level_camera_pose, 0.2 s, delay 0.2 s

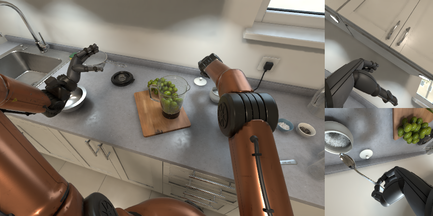R 243 455 683, 68 17 71, -64 60 47, 0, tips 14 32 90, 16 41 90, 5 38 53, -8 36 47. L -224 308 496, 94 -14 31, 34 34 -88, 81, tips 13 10 103, 18 -89 104, 3 -89 105, -11 -90 102. Camera 658, 0 76 66, 100 0 0
R561614421568517571436560547000t500500500i500500500m500500500r500500500 L444577374594486531534534412081t500500500i500500500m500500500r500500500

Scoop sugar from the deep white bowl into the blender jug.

R563619425576517563440556557000t502513493i503488491 L444577374594487531534534412081
